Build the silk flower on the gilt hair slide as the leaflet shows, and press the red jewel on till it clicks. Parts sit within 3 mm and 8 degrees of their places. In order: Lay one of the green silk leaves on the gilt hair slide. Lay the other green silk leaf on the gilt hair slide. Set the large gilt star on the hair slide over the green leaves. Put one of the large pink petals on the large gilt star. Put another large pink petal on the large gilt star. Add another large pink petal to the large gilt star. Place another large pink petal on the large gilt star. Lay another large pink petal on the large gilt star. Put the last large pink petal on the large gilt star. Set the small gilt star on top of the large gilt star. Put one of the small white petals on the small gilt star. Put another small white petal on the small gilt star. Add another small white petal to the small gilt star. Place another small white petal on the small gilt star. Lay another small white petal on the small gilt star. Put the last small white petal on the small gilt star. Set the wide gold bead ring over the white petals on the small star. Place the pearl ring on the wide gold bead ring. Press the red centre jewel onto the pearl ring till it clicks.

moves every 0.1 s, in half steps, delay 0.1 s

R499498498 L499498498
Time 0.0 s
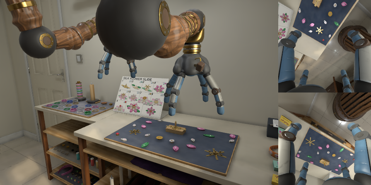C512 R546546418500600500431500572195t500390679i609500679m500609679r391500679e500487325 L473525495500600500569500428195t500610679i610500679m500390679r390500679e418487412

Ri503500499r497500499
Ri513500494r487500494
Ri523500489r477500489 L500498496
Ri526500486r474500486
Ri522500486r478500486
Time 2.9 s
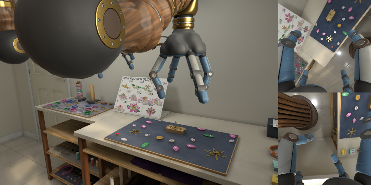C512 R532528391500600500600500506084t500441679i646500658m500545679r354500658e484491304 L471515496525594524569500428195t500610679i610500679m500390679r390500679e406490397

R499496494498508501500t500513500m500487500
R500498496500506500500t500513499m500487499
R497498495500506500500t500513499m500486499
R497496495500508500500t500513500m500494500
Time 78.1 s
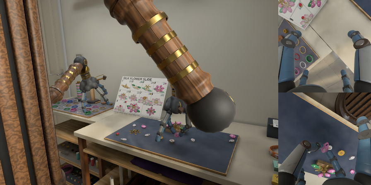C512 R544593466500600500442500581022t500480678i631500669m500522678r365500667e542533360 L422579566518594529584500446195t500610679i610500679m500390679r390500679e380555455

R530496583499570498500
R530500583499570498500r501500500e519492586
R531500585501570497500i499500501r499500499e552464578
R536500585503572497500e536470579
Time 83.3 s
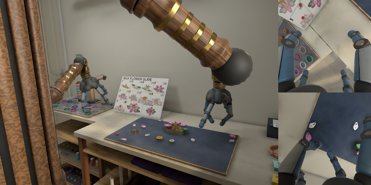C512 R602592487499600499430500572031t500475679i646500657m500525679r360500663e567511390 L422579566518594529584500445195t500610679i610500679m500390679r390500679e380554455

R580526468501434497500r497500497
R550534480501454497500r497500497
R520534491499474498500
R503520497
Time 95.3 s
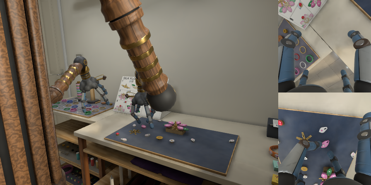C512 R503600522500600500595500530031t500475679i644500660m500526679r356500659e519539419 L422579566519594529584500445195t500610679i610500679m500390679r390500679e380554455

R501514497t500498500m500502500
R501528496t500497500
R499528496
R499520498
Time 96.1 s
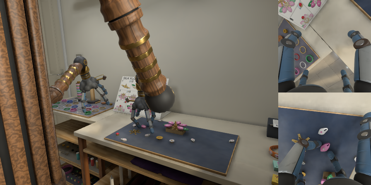C512 R503607522500600500595500530036t500472679i644500660m500527679r356500659e518540419 L422579566519594529584500445195t500610679i610500679m500390679r390500679e380554455

hold
hold
Rt500506500i502500498m500494500r498500498
hold
Rt500506499m500494499
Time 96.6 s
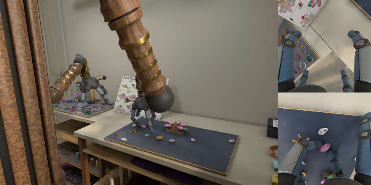C512 R503607522500600500596500530035t500472679i644500660m500527679r356500659e518540419 L422579566519594529584500445195t500610679i610500679m500390679r390500679e380554455

hold
Rt500505497i501500499m500492496r500500499
Ri497500502r503500503
R501488496t500504498i496500503r505500504
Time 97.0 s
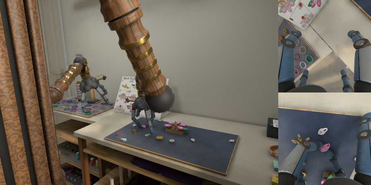C512 R503607522500600500596500530024t500478679i642500661m500522679r357500660e518540419 L422579566519594529584500445195t500610679i610500679m500390679r390500679e380554455

R501468496500502500500i496500503m500495498r504500503e512494505
R513448489500514500500i499500501e514496498
R538436473500530500500r505500503e509504482
R559444456500542500500r505500504e502512466
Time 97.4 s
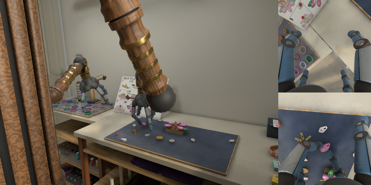C512 R505599521500600500598500522022t500479678i634500668m500521679r363500665e519541416 L422579566519594529584500445195t500610679i610500679m500390679r390500679e380555455

R576464442498550501500i501500499r506500504e494518456
R585484437498552501500e489518451
R589496436498552501500r501500500e485518454
R586500435497552499500i498500501r501500500e485516459
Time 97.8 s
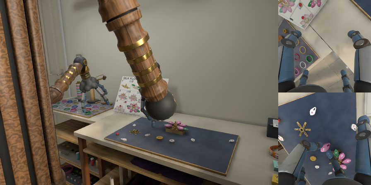C512 R520592510500600501599500489022t500479678i635500667m500521679r370500670e517544408 L422579566519594529584500445195t500610679i610500679m500390679r390500679e380554455

R585502437497550499500i497500502r503500501e484514463
R571506446497544499500e487510473
R549514461497532499500i496500502r503500502e493506483
R529512478499518498500
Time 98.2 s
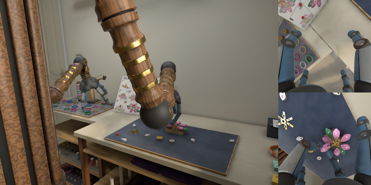C512 R538593497499600501588501453022t500479678i632500668m500521679r372500671e513548399 L422579566519594529584500445195t500610679i610500679m500390679r390500679e380554455

hold
Ri497500502
hold
R499500498
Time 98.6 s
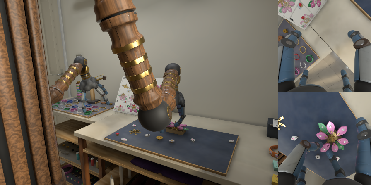C512 R542595495500600500584500446022t500479678i628500671m500521679r374500672e512548397 L422579566519594529584500445195t500610679i610500679m500390679r390500679e380554455

hold
hold
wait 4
R499504498500502500500
R499508498500504500500
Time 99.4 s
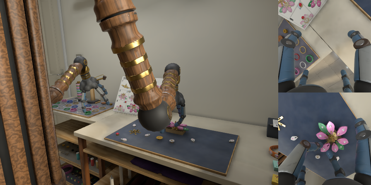C512 R542595495500600500584500446022t500479678i627500672m500521679r374500672e512548397 L422579566519594529584500445195t500610679i610500679m500390679r390500679e380554455

R499508498500504500500
R499506498
R499504498
R499504498
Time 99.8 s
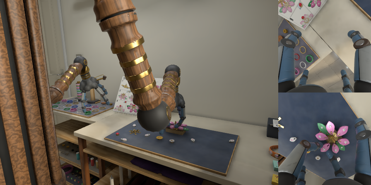C512 R542597495500600500583500444022t500479678i627500672m500521679r374500672e511549397 L422579566519594529584500445195t500610679i610500679m500390679r390500679e380554455

R499504498
R499504498
R499504498
R499502498
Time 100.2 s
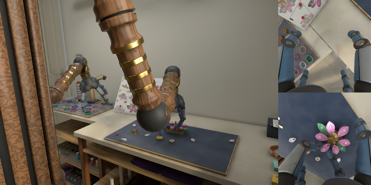C512 R542598495500600500583500444022t500479678i627500672m500521679r374500672e511549397 L422579566519594529584500445195t500610679i610500679m500390679r390500679e380554455

R499500498
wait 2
Rt500502500m500497499
Rt500499500m500499500
Rm500501500
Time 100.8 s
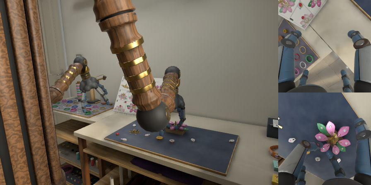C512 R542598495500600500583500444023t500479679i627500672m500521679r374500672e510549397 L422579566519594529584500445195t500610679i610500679m500390679r390500679e380554455

Rt500498499m500502499
Rt500498500m500503500
Rt500498500m500502500
Ri506500496m500502500r494500496
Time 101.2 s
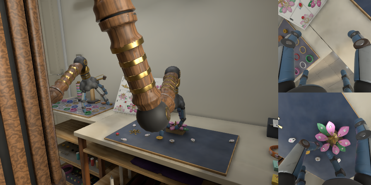C512 R542598495500600500583500444028t500476678i627500672m500524679r374500672e510549397 L422579566519594529584500445195t500610679i610500679m500390679r390500679e380554455

Ri513500491r487500492
R499492498i515500489r485500490
R499480498t500499500i513500490r488500491
R489472499500496500500m500501501r494500494
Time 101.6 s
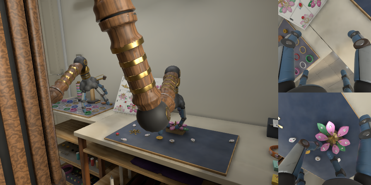C512 R542597495500600500583500444029t500475678i639500663m500525678r360500663e511549397 L422579566519594529584500445195t500610679i610500679m500390679r390500679e380554455

R472468505500488500500i505500496r495500496
R445476511500478500500t500500501r495500496
R416488518500466500500r497500497e494500508
R397496520500460500500r496500496e493500511
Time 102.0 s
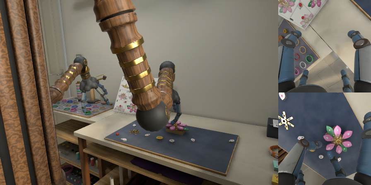C512 R530592497500600500591500459031t500475679i646500658m500526679r356500659e510549399 L422579566518594529584500445195t500610679i610500679m500390679r390500679e380554455

R395498521500458500500r498500498
R395500521500458500500
R397500520501458502500
R400508521501460502500
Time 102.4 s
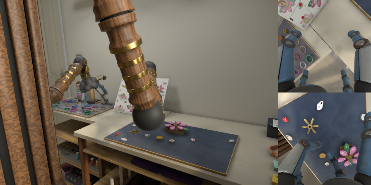C512 R507592502501600500600499491031t500475679i646500658m500526679r354500657e507549402 L422579566518594529584500445195t500610679i610500679m500390679r390500679e380554455

R405520520501460502500e505492523
R425532513501466502500
R458538507501480502500
R484530501501490502500
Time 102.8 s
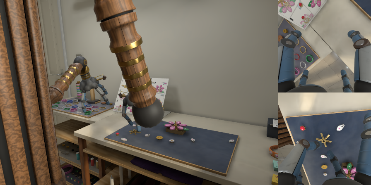C512 R491597506500600500599500515031t500475679i646500658m500526679r354500657e507548405 L422579566519594529584500445195t500610679i610500679m500390679r390500679e380554455

hold
hold
hold
hold
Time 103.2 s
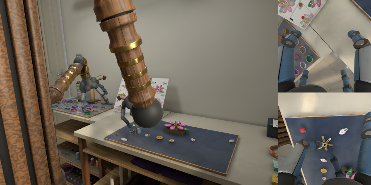C512 R490600506500600500598500517031t500475679i646500658m500526679r354500657e506548405 L422579566519594529584500445195t500610679i610500679m500390679r390500679e380554455

R499514498
R499528498
R499530498
R499522498
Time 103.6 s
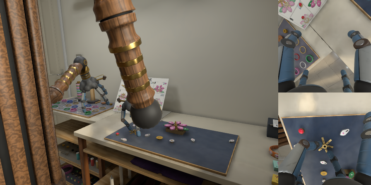C512 R490605506500600500598500517031t500475679i646500658m500526679r354500657e505549404 L422579566519594529584500445195t500610679i610500679m500390679r390500679e380554455

R499514496
R501506497
hold
hold
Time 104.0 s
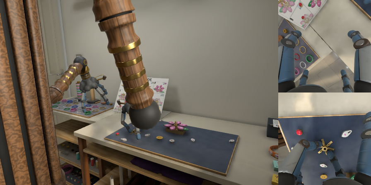C512 R490607506500600500598500517031t500475679i646500658m500525679r354500657e504549404 L422579566519594529584500445195t500610679i610500679m500390679r390500679e380554455

R499500498
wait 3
Rt500506500m500494500
hold
Rt500506499
Rt500505500m500492499
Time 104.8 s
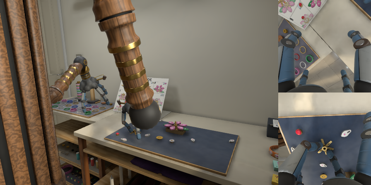C512 R490607506500600500599500517023t500480679i646500658m500523680r354500657e504549404 L422579566519594529584500445195t500610679i610500679m500390679r390500679e380554455

Rt500503498i499500501m500494497r501500501
Rt500505498i493500505m500491496r507500506
R499492498i492500506
R499474498t500505498i492500506r508500506
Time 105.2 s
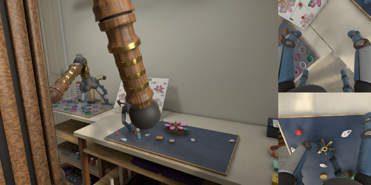C512 R490607506500600500599500517018t500482679i642500661m500520680r357500660e504549404 L422579566519594529584500445195t500610679i610500679m500390679r390500679e380554455

R508450498500502500500i493500505r508500506e520494510
R515426495500504500500i494500504m500492496r508500506e528490514
R534420495500506500500i494500504r508500505e532488515
R560430496500508500500i495500504r507500504e536486514
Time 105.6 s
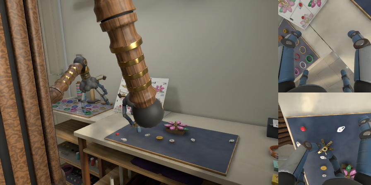C512 R494592506500600501599500514018t500483679i633500667m500520680r368500668e508548406 L422579566519594529584500445195t500610679i610500679m500390679r390500679e380554455

R578450494498510501500e538486509
R591472494498512501500i495500503r503500502e537486503
R597488494500512500500e535488497
R598496492500512500500
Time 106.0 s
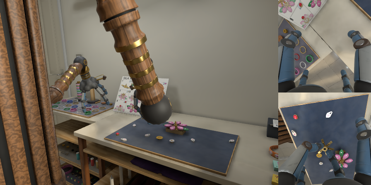C512 R510585505500600500600500507018t500483679i628500671m500520680r372500671e514546406 L422579566519594529584500445195t500610679i610500679m500390679r390500679e380554455

R600498491499512498500
R597498494499510498500
R595500495500510500500e540482502
R592502494500512500500e542482499
